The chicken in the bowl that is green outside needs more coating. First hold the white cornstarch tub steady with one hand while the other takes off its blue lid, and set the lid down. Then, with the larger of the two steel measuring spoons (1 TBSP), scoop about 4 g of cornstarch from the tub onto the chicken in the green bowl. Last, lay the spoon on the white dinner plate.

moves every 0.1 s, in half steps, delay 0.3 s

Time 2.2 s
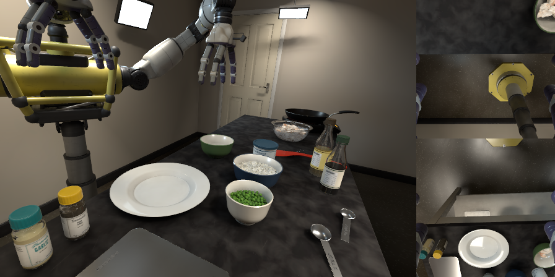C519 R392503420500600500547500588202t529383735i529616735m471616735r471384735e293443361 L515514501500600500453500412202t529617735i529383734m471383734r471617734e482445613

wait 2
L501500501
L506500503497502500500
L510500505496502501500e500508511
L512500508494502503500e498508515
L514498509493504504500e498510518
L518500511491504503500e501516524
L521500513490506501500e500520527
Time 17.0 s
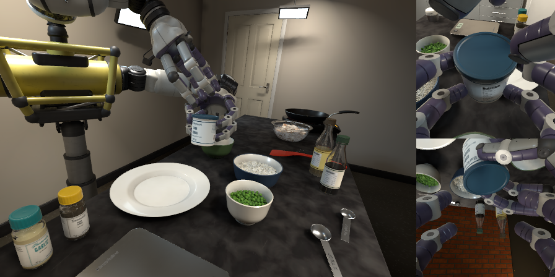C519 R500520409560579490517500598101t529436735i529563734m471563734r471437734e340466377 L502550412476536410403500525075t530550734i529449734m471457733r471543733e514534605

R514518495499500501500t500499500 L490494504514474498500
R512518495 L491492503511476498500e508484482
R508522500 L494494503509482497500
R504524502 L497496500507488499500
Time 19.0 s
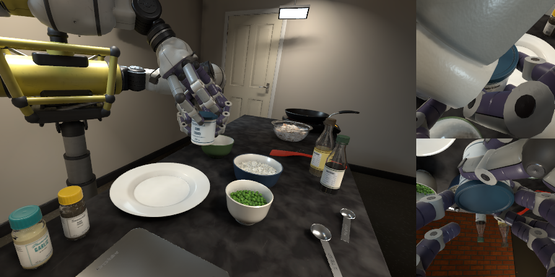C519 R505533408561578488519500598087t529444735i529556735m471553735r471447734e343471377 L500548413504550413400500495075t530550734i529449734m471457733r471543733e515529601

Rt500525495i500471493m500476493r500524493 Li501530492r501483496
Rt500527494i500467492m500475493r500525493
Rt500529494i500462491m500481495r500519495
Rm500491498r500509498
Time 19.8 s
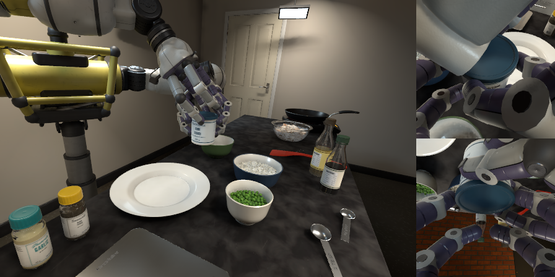C519 R505533408561578488519500598084t530445734i529555735m471519727r471481727e343471377 L500548413505550413400500495075t530550734i529449734m471457733r471543733e515529601

R500496500
R500492500
R500488500t500526495i500465492m500502501r500498501
R499482499
R500476497 Lt499480495i501530491m501516496r501483496
R499470493 Lt500477495i500533492m500524493r500476493
R500468492t500525495i500465492
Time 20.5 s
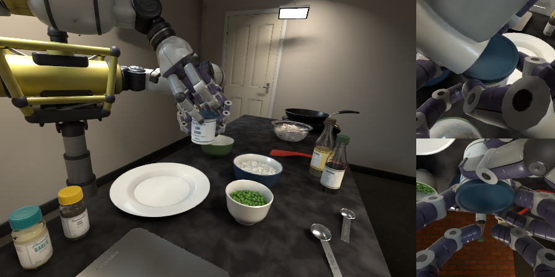C519 R505532408562578488519500598084t530445735i529555735m471521728r471479728e343471377 L500548413505550413400500495075t530550734i529449734m471457733r471543733e515529601

R500464489
R500460489
R500470489
R502480493 Li500532492r500477494
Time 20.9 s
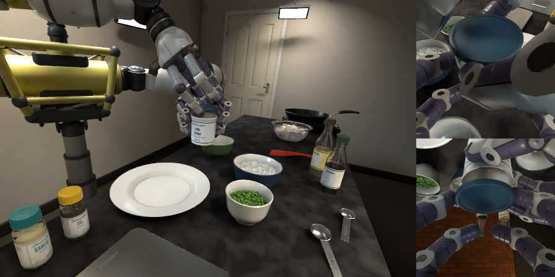C519 R505524406561578488519500598084t530445735i529555735m471521728r471478728e342469378 L500548413504550413400500495075t530549734i529449734m471458733r471542733e515529600

R502492496 Lm500523494
hold
Lr500478494
hold
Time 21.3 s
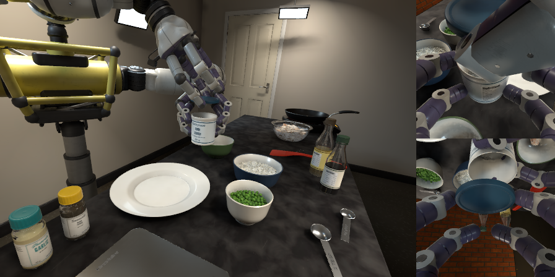C519 R505520404561578488519500598084t530445735i529555735m471521728r471478728e342468379 L500548413504550413400500495075t530549734i529449734m471457733r471542733e515529600

L503500500
L508500500
R499498499 L518500502500502500500
R493494496501494499500 L537500507500506500500
R489490491501488499500 L556500513500510500500
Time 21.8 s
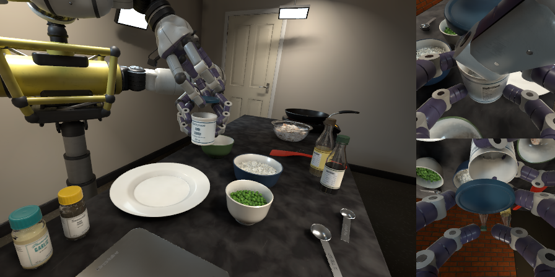C519 R505520404561578488519500598084t530445735i529555735m471521728r471478728e342467379 L500548413504550413400500495075t530549734i529449734m471457733r471542733e515529601

R481486482502478496500 L573500514500512500500
R475484482503470494500 L586502516500516500500
R475494488504464493500 L591502516499516499500
R480506505504462493500 L593500517499516499500
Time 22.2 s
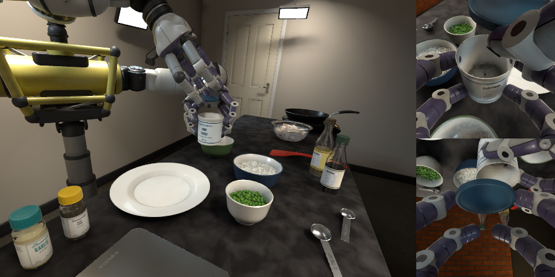C519 R503518403563577492513500599084t530445735i529555735m471522728r471478728e338469373 L509548415500550413400500500075t530549734i529449734m471457733r471542733e514528604

R489522524504462493500 L594502519500516500500
R495532535504462493500 L596502518500516500500t499478495i500531492m500522494
R494540538506462495500 L591506516500514500500e508510473
R492546538504460493500 L587510514501514499500e508510471
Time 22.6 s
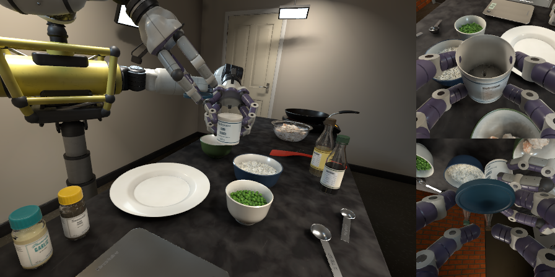C519 R498517404567574509488499599084t530445735i529555735m471522728r471478728e332478362 L527548419489549414401500513074t530549734i529449734m471457733r471542733e514530604

R485556533504460493500 L580522513501510499500e508508471
R479570530504462493500 L570538511501506499500
R476576530507462493500 L561550509501504499500
R473582533507462493500 L552556509
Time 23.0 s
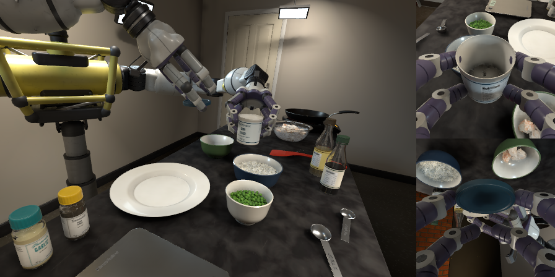C519 R497525412565571528461499592084t530445735i529555735m471522728r471478728e332493356 L546549423478549416403500526075t529549734i529449734m471457733r471542733e516533597

R473582530506462495500 L537558507501500499500
R476580525503466494500 L523556504
R481582521504472496500 L510552502
R487586515503482497500 L503550500
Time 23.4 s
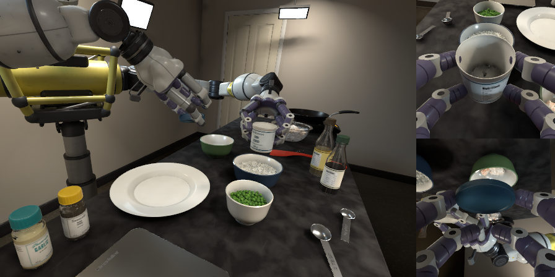C519 R491541420558567547438499578084t530445735i529555735m471522728r471478728e331513352 L558560425474549417405500530075t529549734i529449734m471457733r471542733e517537593

R494586508503490500500 L499540499
R497580503 L499528501
R499572499 L500516500
R500560500 L500510500
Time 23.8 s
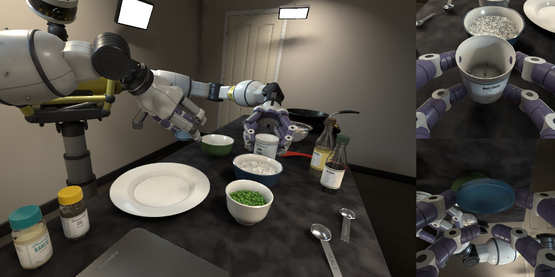C519 R488558424551564557425501566084t530445735i529555735m471522728r471478728e332528352 L560571425474549417404500530075t529549734i529449734m471457733r471542733e516540593

R499546501
R500532500
R499520499
R500512500
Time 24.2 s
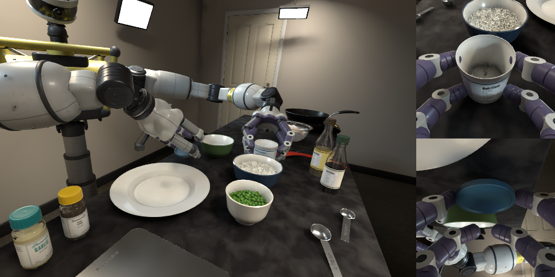C519 R487572424550564558424500565084t530445735i529555735m471522728r471478728e331536352 L560574425475549417404500529075t529549734i529449734m471457733r471542733e516541593

hold
Rt500519497i501474495 L500500500t500479495i500531493r500479494
R500500500t500506499i500491499 Lt500487497i500521496m500512497r500489497
Rt500499500i500501500m500501500r500499500 Lt500502500i500502500m500493501r500507501
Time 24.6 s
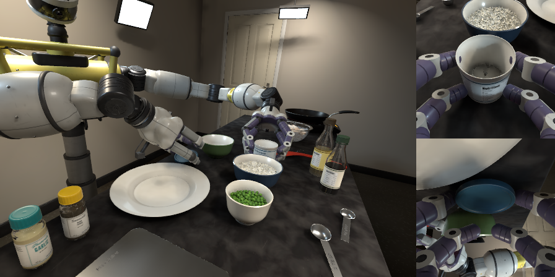C519 R487576424550564558424500565084t530445735i529555735m471522728r471478728e331537352 L560574425475550417404500529075t529549734i529449734m471457733r471542733e516541593

Rt500497500i500503500m500503500r500497500 Lt500513500i500489500m500481501r500520501
Rt500495500i500504500m500506501r500494501 Lt500514500i500486500m500478501r500521501
Rt500484500i500516500m500533505r500467505 Lt500511500m500485501r500515501
Rt500486500i500514500m500537505r500463505 Lt500503500i500495500m500495500r500505500
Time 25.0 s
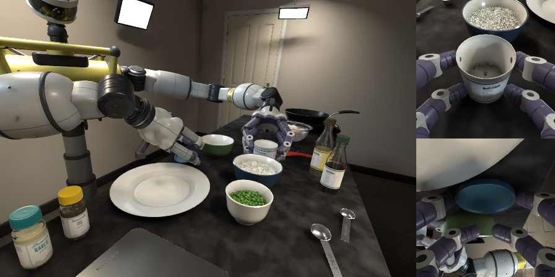C519 R487576424550564558424500565088t530443735i529557735m471522728r471478728e331537352 L560574425475550417404500529078t529552734i529448735m471454733r471546733e516541593

Rt500495499i500505499m500530503r500470503 Lr500501500
Rt500505499i500496499m500514501r500486501
Rt500506500m500506501r500494501
Rm500503501
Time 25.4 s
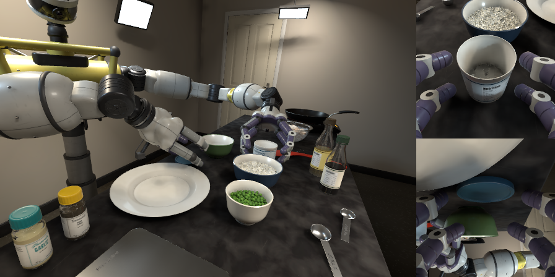C519 R487576424550564558424500565116t530429735i529570735m471559734r471441734e331537352 L560574425475550417404500529103t529564734i529436734m471436734r471564734e516541593

Rr500498500
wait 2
R500488500 L501494507
R499472499t500506500i500494500m500494500r500506500 L504486513
R496448493501502501500t500512500i500488500m500488500r500512500 L508472526
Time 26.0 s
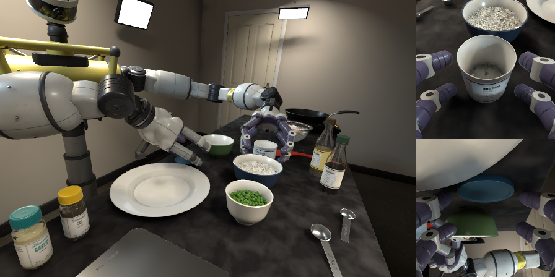C519 R487576424550564558424500565106t530435734i529566734m471565735r471435734e331537352 L560574425475550417404500529103t529564734i529436734m471436734r471564734e516541593

R492430486506504503500t500512500i500488500m500488500r500512500 L510460531
R485416473510506505500t500512500i500488500m500488500r500512500 L510442531
R477410464512506508500t500512500i500488500m500488500r500512500 L506426524e501468510
R475410458515508508500t500512500i500488500m500488500r500512500 L502414511501500499500e504468499
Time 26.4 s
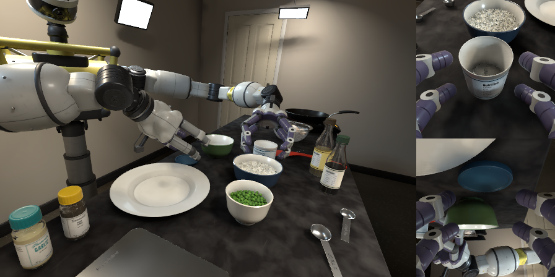C519 R487567423551564558426498567085t530446735i529556734m471555735r471445734e330532351 L561569430475550417404501529103t529564734i529436734m471436734r471564734e516539597

R476408454517508509500t500512500i500488500m500487500r500512500 L500408497503496500500t500494500i500506500m500506500r500494500e504470493
R475410455517508509500t500512500i500488500m500487500r500512500 L494422470506488500500t500488500i500512500m500512500r500488500
R475406452518508508500t500512500i500488500m500487500r500512500 L486436442510480502500t500488500i500512500m500512500r500488500
R472416452519510509500t500505500i500488500m500494500r500511500 L479456416513472502500t500488500i500512500m500512500r500488500
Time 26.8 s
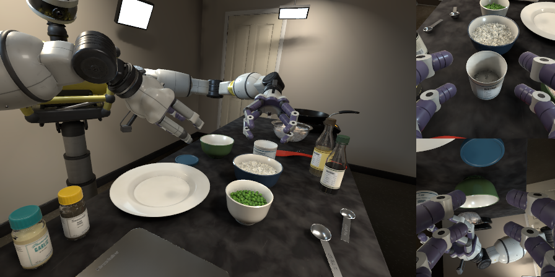C519 R481548415551560561431487571054t530461735i529541734m471540735r471459734e325525347 L562552433477550417404501527100t529563734i529437734m471438734r471563734e516533598

R471420445521512511500t500505500i500495500m500494500r500505500 L478466397513464502500t500489500i500512500m500512500r500488500
R465438439526514514500t500501500i500501500m500499500r500501500 L478474395513464499500t500495500i500506500m500505500r500495500
R461456432533518515500t500504499i500496499m500493498r500504499 L480476393513464499500t500495499i500509498m500508498r500492498
R456476421539522518500t500501500i500497500m500498500r500502500 L483486390510466499500t500496500i500505500m500504500r500496500
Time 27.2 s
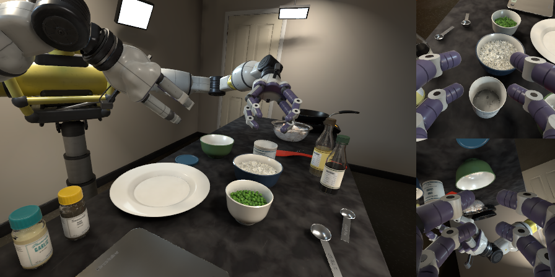C519 R476529404552556565438473574030t530472735i529528734m471529735r471472735e320518344 L560542417491557418400497508067t529546734i529453735m471453734r471547734e519527588

R451486415540524520500t500503499i500495499m500495499r500504499 L488500388510470499500t500494499i500508499m500508499r500491499
R449492413543524520500t500499501i500500501m500501501r500500501 L495514389510472499500t500486496i500519495m500519495r500480495
R451492415543524520500 L497520391509474497500t500498500i500504500m500503500r500497500
R449492413543524520500 L498524390509474497500t500505502i500493502m500493502r500507502
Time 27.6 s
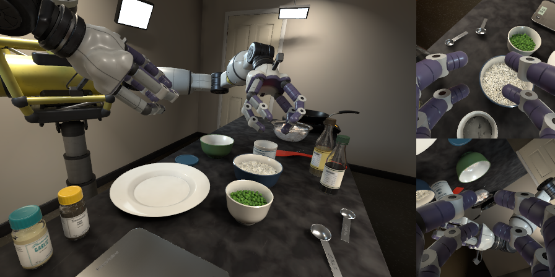C519 R467521389556546569455447572025t530475734i529525734m471524734r471475734e308521337 L557539395509564424401496485053t529540734i529461734m471461734r471540734e521522567

R449490416540524520500 L498522390509474497500e484474381
R448490415542524521500m500501500 L498524390509474497500t500503501e478468370
R448492415543524520500 L498524390509474497500
R449490416543524520500 L501528395507478496500
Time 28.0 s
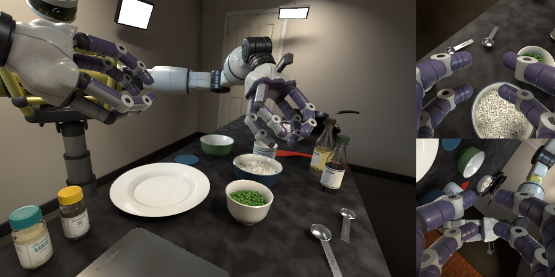C519 R456519371563533570478422558027t530474735i529526735m471525735r471474735e293527331 L558544373521570432405496468051t529539734i529462734m471462734r471538734e520517542

R449492419542524521500 L506536401507480496500
R450490420538524520500 L516546414504486496500
R456490429535522517500 L524552426502490496500
R469490449526516514500 L529558440
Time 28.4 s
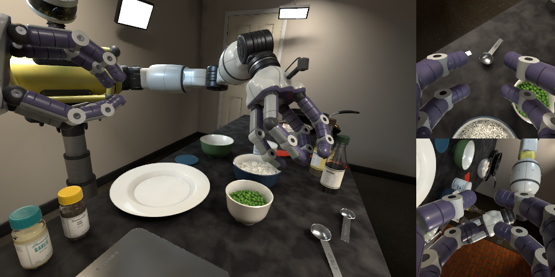C519 R446516354572523566500405532027t530474735i529526735m471526735r471474735e277531328 L559549352530574440411498454054t529540734i529460734m471460734r471540734e512513515

R481496468517510509500 L529556449
R491498484 L524546461
R496500496 L515530475
L506514486
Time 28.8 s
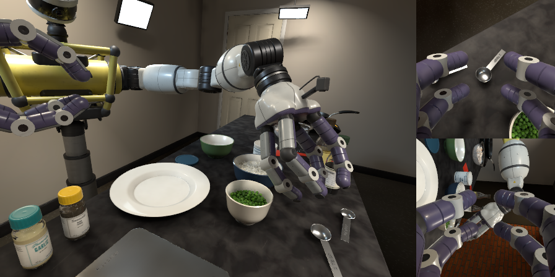C519 R439514342577518561513402512027t530474735i529526735m471526735r471474735e266531326 L564560338532575443413499451054t529540734i529460734m471460734r471540734e504516498

R500500500500500500500
R500500500
hold
L500504500
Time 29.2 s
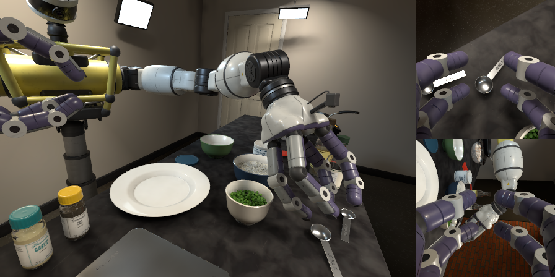C519 R438514341578518561514402511027t530474735i529526735m471526735r471474735e265531326 L566564335533575442413500450054t529540734i529460734m471460734r471540734e501518494

L502508496
L504514493
L508526488499502501500
L510536485
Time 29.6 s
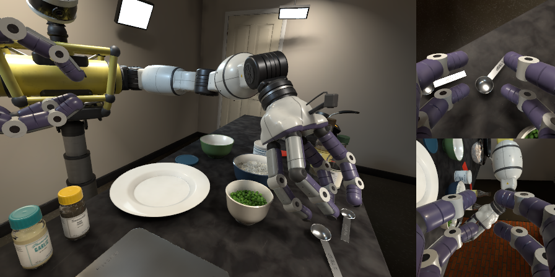C519 R438514341578517561514402511027t530474735i529526735m471526735r471474735e265531326 L566564335534574442413500450054t529540734i529460734m471460734r471540734e502518494

L512542486500502500500
L510538488
L506530492
L503524497499500499500
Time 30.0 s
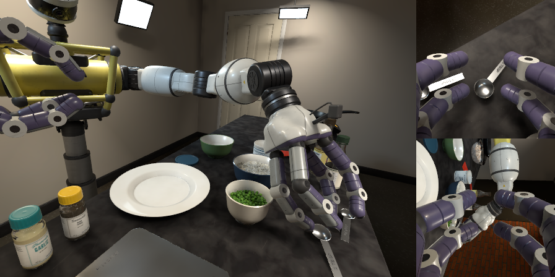C519 R438514341578518561514402511027t530474735i529526735m471526735r471474735e265531326 L568571332532575442413499451054t529540734i529460734m471460734r471540734e499521490

L501518501
L501512501
L500506500
hold
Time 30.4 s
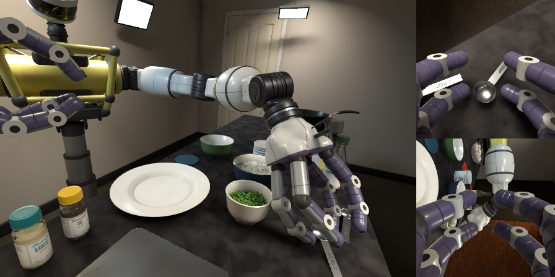C519 R438514341578518561514402511027t530474735i529526735m471526735r471474735e265531326 L569576331532574441412500452054t529540734i529460734m471460734r471540734e498524489

hold
L500500500m500500501
Lt500495500i500504500m500504501r500496501
hold
L500500500t500495500i500504500m500505500r500495500
L499500499t500495500i500504500m500506499r500494499
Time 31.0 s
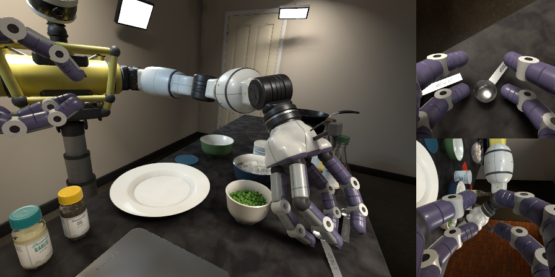C519 R438514341578517561514402511027t530474735i529526735m471526735r471474735e265531326 L569577331532574441413500452052t529538734i529461734m471461735r471539734e499524490

Lt500495500i500504500m500506499r500494499
Lt500495500i500504500m500505500r500495500
Lt500496500i500504500m500504500r500496500
Lt500496500i500504500m500499500r500501500
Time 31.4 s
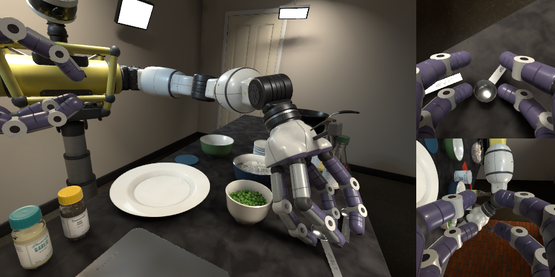C519 R438514341578517561514402511027t530474735i529526735m471526735r471474735e265531326 L569577331532574441412500452039t529531734i529467734m471467734r471532734e499524490

Lt500496500i500504500
Lt500496500i500504500r500501500
Lt500496500i500504500
Lt500496500i500504500
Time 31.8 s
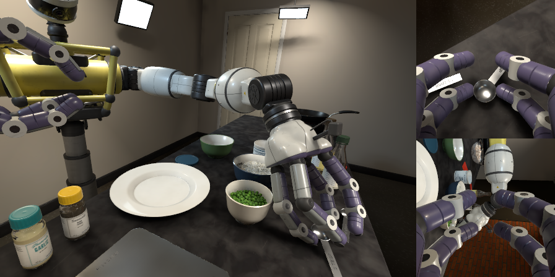C519 R438514341578517561514402511027t530474735i529526735m471526735r471474735e265531326 L569577331532574441412500452028t529525734i529471734m471468734r471531734e499524490

Lt500496500i500504500
Lt500496500i500504500
Lt500496500i500504500
Lt500496500i500504500
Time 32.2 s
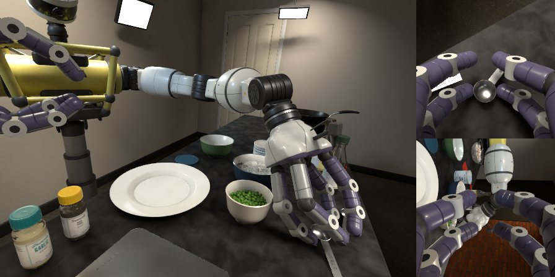C519 R438514341578517561514402511027t530474735i529526735m471526735r471474735e265531326 L569577331532574441412500452018t529520734i529476734m471468734r471532735e499524490

Lt500496500i500504500
Lt500496500i500504500
Lt500496500i500504500
Lt500496500i500504500
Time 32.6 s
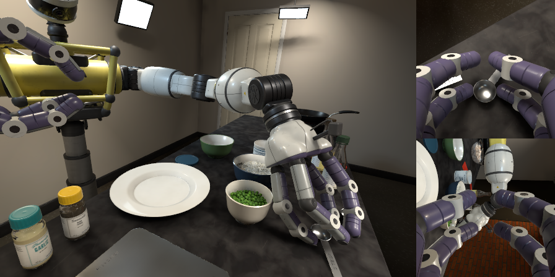C519 R438514341578517561514402511027t530474735i529526735m471526735r471474735e265531326 L569577331532574441412500452008t529515734i529481734m471468734r471532735e499524490

Lt500497500i500504500
Li500504500
Li500504500
Lt500500499i500501500
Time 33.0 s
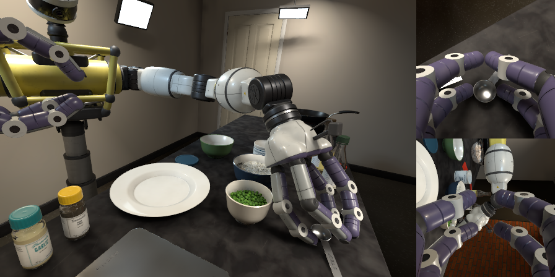C519 R438514341578517561514402511027t530474735i529526735m471526735r471474735e265531326 L569577331532574441412500452000t529510734i529486734m471468734r471532735e499524490

Lt500497499i500504498m500504499r500495499
Lt500498500i500504500m500504500r500495500
Li500504500m500499500r500500501
Lt500498499i500504498m500503499r500497499
hold
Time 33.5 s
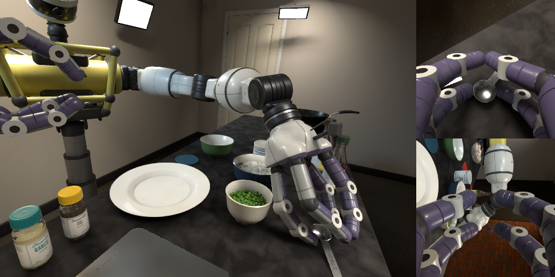C519 R438514341578517561514402511027t530474735i529526735m471526735r471474735e265531326 L569577331532574441412500452000t529510735i529487735m471469734r471530734e499524490

Lt500496498i500505497m500505499r500495498
Li500506498m500505499
Lr500496499
hold
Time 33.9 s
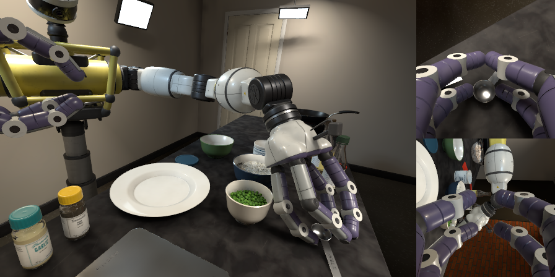C519 R438514341578517561514402511027t530474735i529526735m471526735r471474735e265531326 L569577331532574441412500452000t529510734i529488734m471469734r471529734e499524490

Lt500497499i500505498
hold
Lt500498499
Li500504498
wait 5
Lt500498499
hold
Li500503499
hold
hold
hold
Lt500499499
hold
L500498500
L500492500t500498499
L500480500
L496464504
L488450508
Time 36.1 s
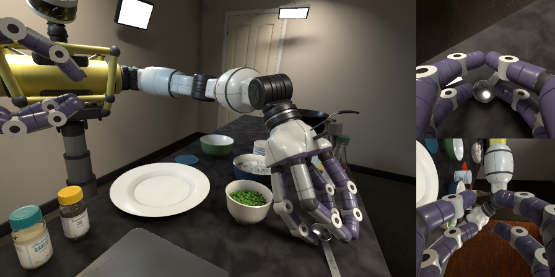C519 R438514341578517561514402511027t530474735i529526735m471526735r471474735e265531326 L569576331532574441412500452000t529511734i529488734m471469734r471529734e499524490

L474438516500502500500
L460432524499504501500
L446430533499506501500
L438430539498508504500
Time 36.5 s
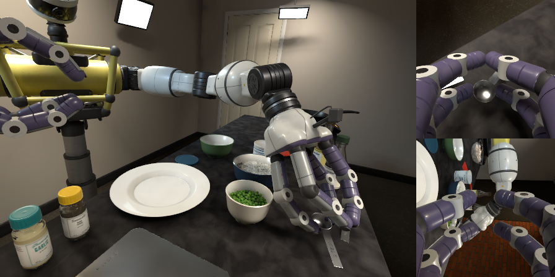C519 R438514341578517561514402511027t530474735i529526735m471526735r471474735e265531326 L566567332533574441412500452000t529511734i529488734m471469734r471529734e501520493

L433430540498508504500
L431434543497512506500
L425442545496516507500
L426450550495522510500
